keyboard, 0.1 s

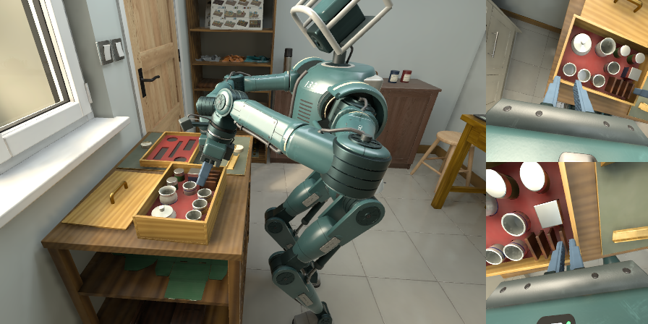R -110 472 839, 0 100 0, 12 0 99, 11. L -100 371 585, -37 93 -1, 0 1 100, 26. Base. Camera 578, 1 49 87, 100 -1 0

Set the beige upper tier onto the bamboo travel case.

R> a7 r3 w17 j1 z5 L> a10 f5 w19 e1 j1
